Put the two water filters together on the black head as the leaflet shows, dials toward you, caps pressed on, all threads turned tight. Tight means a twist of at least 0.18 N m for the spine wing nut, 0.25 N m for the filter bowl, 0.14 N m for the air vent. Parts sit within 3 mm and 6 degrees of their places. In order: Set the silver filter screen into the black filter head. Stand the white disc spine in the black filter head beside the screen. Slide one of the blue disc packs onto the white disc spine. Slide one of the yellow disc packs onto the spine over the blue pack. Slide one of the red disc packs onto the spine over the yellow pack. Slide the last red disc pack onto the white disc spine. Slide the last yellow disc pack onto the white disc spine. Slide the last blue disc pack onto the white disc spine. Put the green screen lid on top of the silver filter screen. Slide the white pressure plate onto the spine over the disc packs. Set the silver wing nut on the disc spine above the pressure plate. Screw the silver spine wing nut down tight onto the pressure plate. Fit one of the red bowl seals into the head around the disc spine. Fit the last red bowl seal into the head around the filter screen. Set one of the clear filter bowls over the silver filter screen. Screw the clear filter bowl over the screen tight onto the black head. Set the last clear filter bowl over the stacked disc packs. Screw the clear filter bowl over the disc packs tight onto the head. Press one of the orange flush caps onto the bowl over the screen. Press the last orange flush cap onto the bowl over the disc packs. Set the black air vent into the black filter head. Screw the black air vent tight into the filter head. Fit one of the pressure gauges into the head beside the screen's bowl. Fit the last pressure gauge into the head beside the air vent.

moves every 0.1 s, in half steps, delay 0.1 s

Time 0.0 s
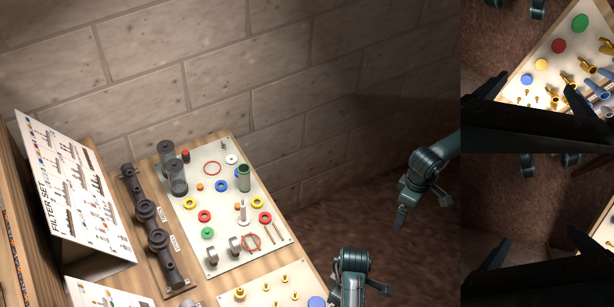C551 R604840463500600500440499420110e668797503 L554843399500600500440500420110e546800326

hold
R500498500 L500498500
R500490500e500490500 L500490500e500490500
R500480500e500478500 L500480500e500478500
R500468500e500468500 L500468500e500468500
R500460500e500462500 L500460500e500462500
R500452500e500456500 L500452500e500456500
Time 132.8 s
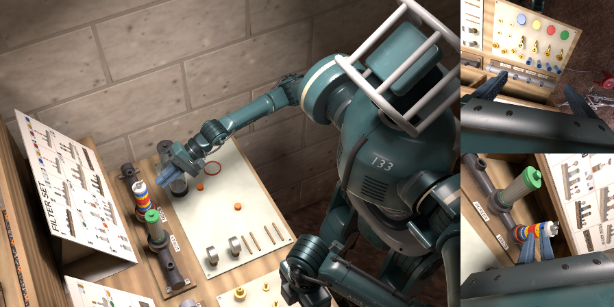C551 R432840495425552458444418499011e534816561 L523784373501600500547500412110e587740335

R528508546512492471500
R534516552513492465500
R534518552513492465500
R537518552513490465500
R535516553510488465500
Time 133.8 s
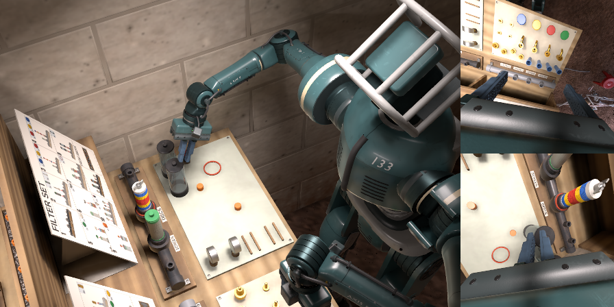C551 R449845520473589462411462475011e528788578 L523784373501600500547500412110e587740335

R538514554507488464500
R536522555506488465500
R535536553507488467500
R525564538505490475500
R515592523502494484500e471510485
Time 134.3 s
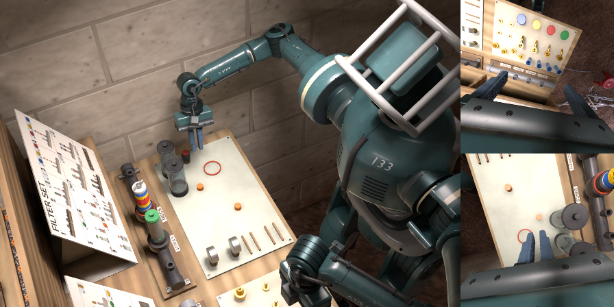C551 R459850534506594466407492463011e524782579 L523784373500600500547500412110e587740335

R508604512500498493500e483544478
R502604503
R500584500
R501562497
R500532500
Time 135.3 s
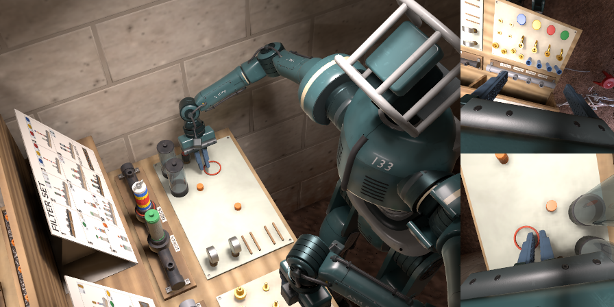C551 R461879536514593467408500460011e520795572 L523784373501600500547500412110e587740335

R500498500
hold
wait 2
R500516500
R500530500
R502532499
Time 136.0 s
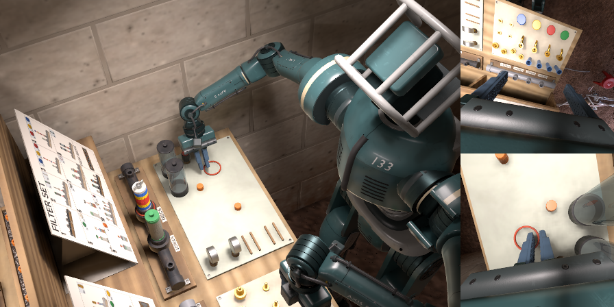C551 R461879536514593467408500460011e519795571 L523784373500600500547500412110e587740335

R500522500
R501512502
hold
hold
R500500500501500502497
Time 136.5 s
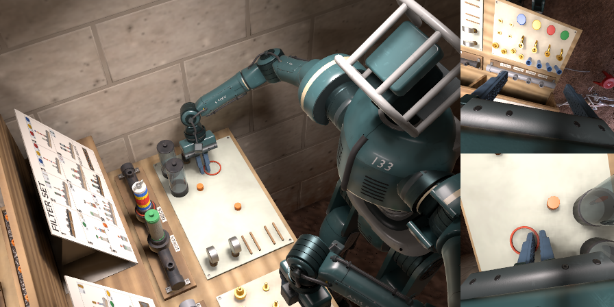C551 R462884536514593467408500460011e519799569 L523784373501600500547500412110e587740335

hold
hold
R500500500500500500497
hold
R500500500
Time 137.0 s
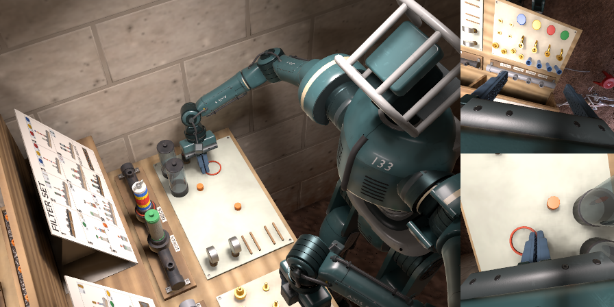C551 R462884536513594467408499460003e520799569 L523784373501600500547500412110e587740335

hold
hold
R509484485500504500508
R522468464500510500500
R539466436500518500500
R554476414499524498500e525484520
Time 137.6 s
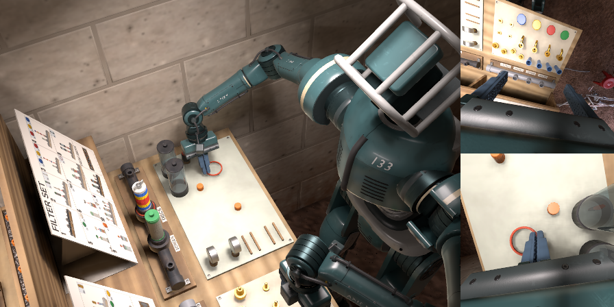C551 R463881533512594467407499463003e521796572 L523784373501600500547500412110e587740335

R561482404499526498500e526494514
R560482403499528498500
R562482402499528498500
R562482406499528498500
R565482407500528500500e525534491
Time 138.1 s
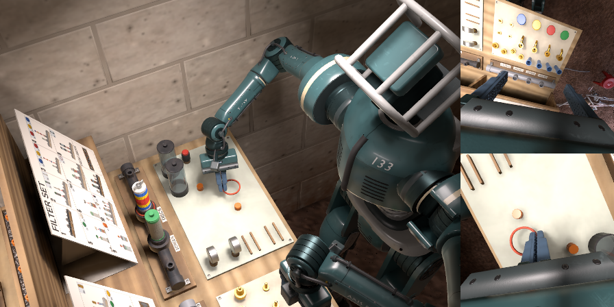C551 R478875509505594465401500485003e526794575 L523784373501600500547500412110e587741335

R566482408500528500500e529548483
R570484410499528498500e534558475
R575486417499526498500e537562469
R576496423500524500500e545566463
R573510433500520500500e551566457
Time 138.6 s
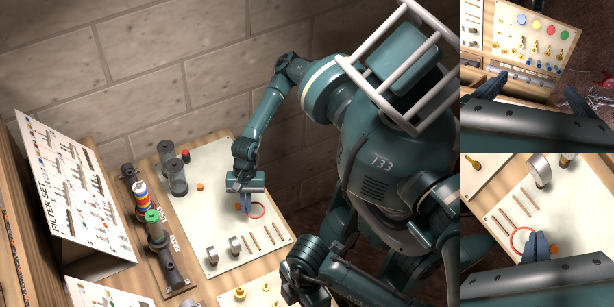C551 R496871486498594465400501509003e534806570 L523784373501600500547500412110e587740335

R551536454500514500500
R526556478
R510554493500502500500
R502536499500500500510
R500516500500500500508
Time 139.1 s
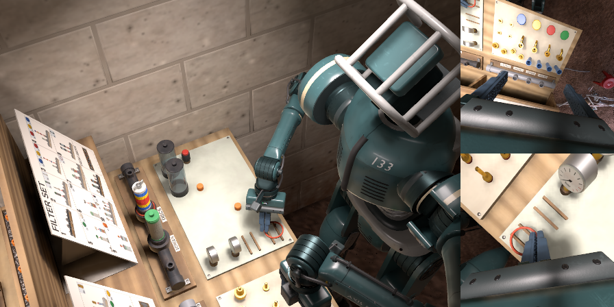C551 R508880475494594466402501519003e543818562 L523784373501600500547500412110e587741335

hold
hold
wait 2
R499492503499500496500
R499484503498500489500
R500488500496500479500
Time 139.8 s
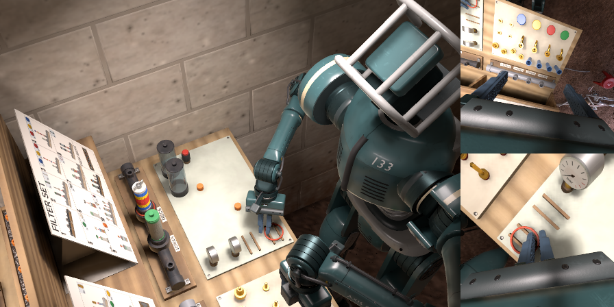C551 R508881476496594465402503519011e543818561 L523784373500600500547500412110e587741335

R499496498495500470500
R497500499493500464500
R497500499493500464500
R498500501493500464500
R498500501495500463500
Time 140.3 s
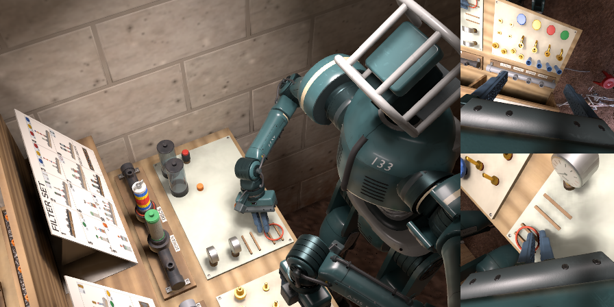C551 R507880475522589460407531518011e535817561 L523784373501600500547500412110e587741335

R498498501495500463500
R497498499493500464500
R497498499493500464500
R497498499493500464500
R497496502494500466500
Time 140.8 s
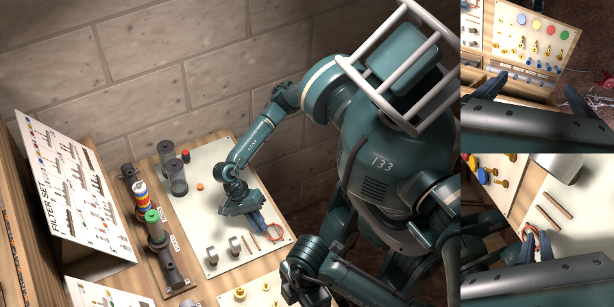C551 R507879475549574455422561515011e529819555 L523784373500600500547500412110e587741335

R497498502493502468500
R497502499495502474500
R502510499497500485500
R506510498498500494500
R509510499
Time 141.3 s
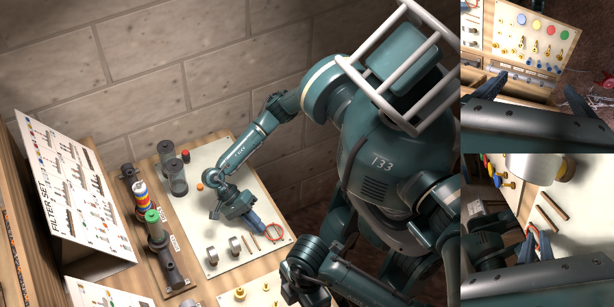C551 R506880475564560451437577512011e525822549 L523784373501600500547500412110e587741335

R507510500
R507510500
hold
R503506501500500500497
hold
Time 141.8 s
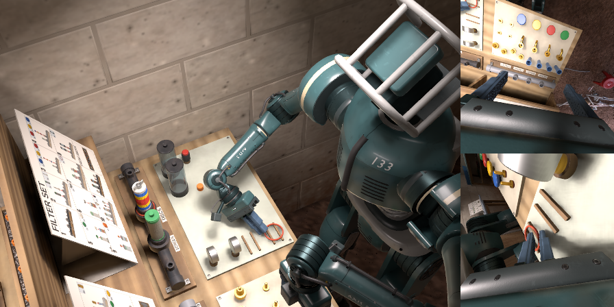C551 R507881475564559451438577512009e526823549 L523784373500600500547500412110e587741335

R502502499500500500497
hold
hold
hold
R497472499e502496506
R492446498501502502508
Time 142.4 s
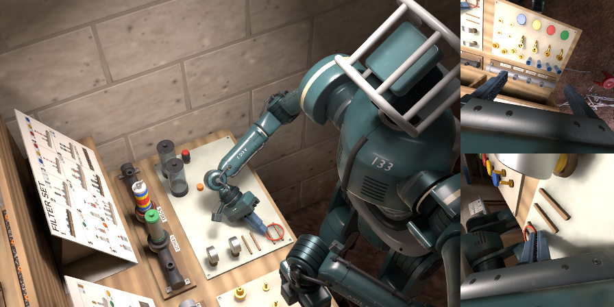C551 R508882475564559451438577512004e526823549 L523784373501600500547500412110e587741335

R470436498504512507500
R450446497507522510500
R438452498507528510500
R436456497507528510508
R436458497504528509500
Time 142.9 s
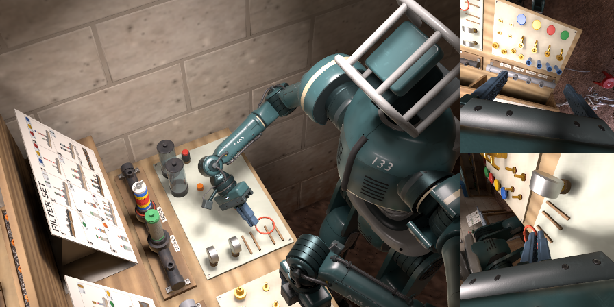C551 R499868475554565446436573524005e524819554 L523784373501600500547500412110e587741335

R436460497504530509500
R436458497503530508500e496494505
R436458497503530508500
R436458497502530506500
R436458497502532506500
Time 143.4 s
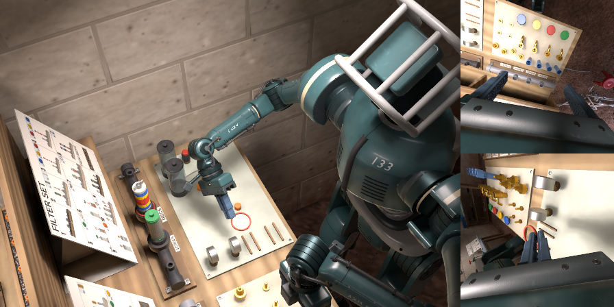C551 R482857474533570437440567543005e522816556 L523784373501600500547500412110e587741335

R436456497501532504500
R436456497498530504500
R436458497497530502500
R434458498497532502500
R437456499497532502500
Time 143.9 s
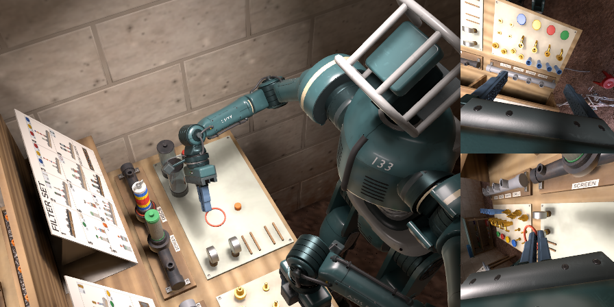C551 R465846474512571430452566558005e519814556 L523784373501600500547500412110e587741335

R435454500496530501500
R437456499494530499500e483500485
R435456500492530498500e482502483
R437456499492530498500e481500486
R438456500491530497500e478498485
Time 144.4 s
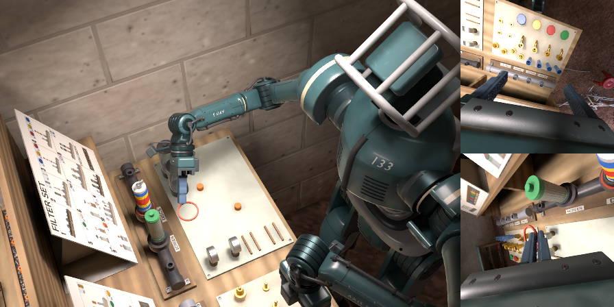C551 R448835473493568427470569566005e514813554 L523784373500600500547500412110e587740335

R437454499491530497500
R435458500489530495500
R440472499488528496500
R443492501488526496500
R462520501493516497500
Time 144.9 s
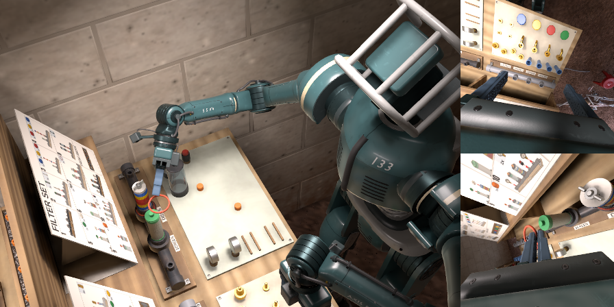C551 R432824473476562425490575565005e508812549 L523784373500600500547500412110e587741335

R486538500497506499500
R497530499
R500512500500502500500
hold
hold
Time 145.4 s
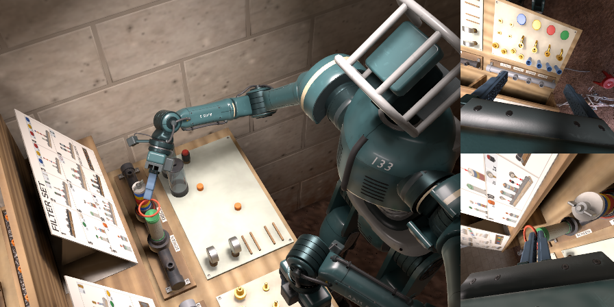C551 R427830473471559425496578563005e509814547 L523784373500600500547500412110e587741335

R503508501
R504516502503500501500
R503518501
R500516500
R500518500
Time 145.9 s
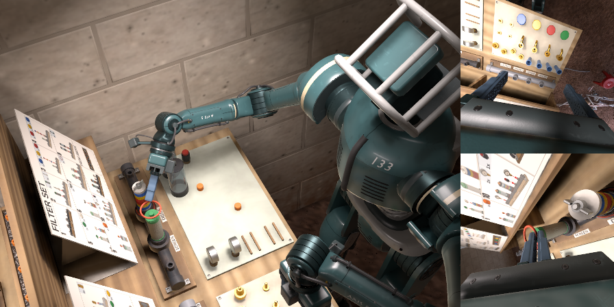C551 R428832474471560426496577564005e509815547 L523784373501600500547500412110e587741335

R500518500
R500520500
R500522500
R500522500
R500520500
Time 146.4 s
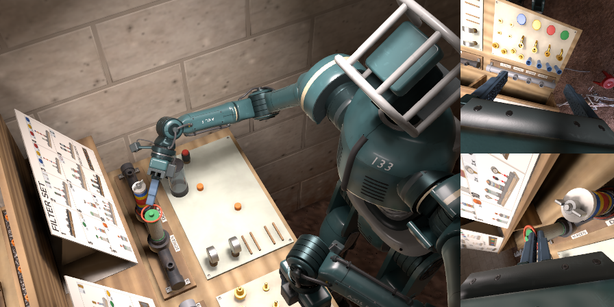C551 R428837473471560426496577564005e510816546 L523784373501600500547500412110e587741335

R500514500
hold
hold
hold
R500516500
R500534500497500499500e508514487
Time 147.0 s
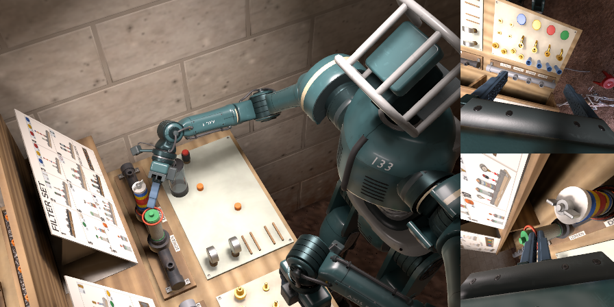C551 R428840473471560426496577564005e511817546 L523784373501600500547500412110e587741335

R500544500e513518484
R500544500496500501500
R502546499
R502546499497500499500
R500544500497500499500
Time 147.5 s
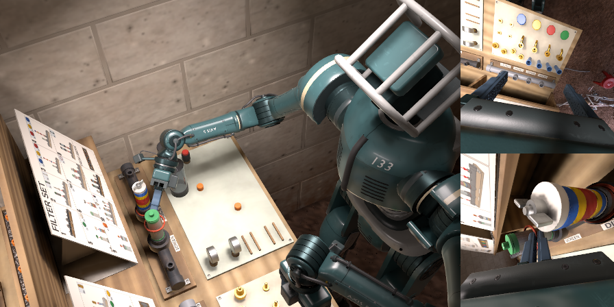C551 R428850473471558424496578562005e514821543 L523784373500600500547500412110e587740335

R500542500
R500534500498500501500
R500526500
R500520500
R500518500
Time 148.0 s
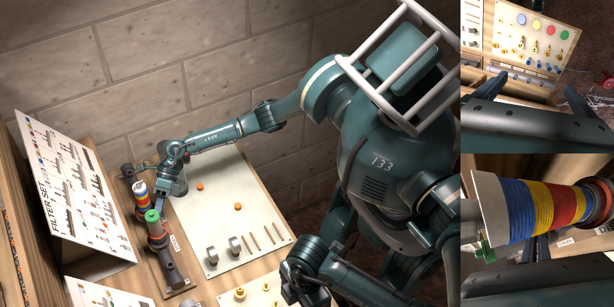C551 R428860473471557423496579561005e515823540 L523784373501600500547500412110e587740335

R500510500
R500504500
R501500497
R498500494
R498502494
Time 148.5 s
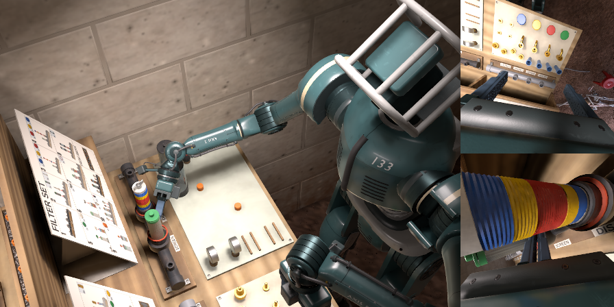C551 R428863473471557423496579561005e515823539 L523784373501600500547500412110e587740335

R499504498
hold
R500502500
hold
hold
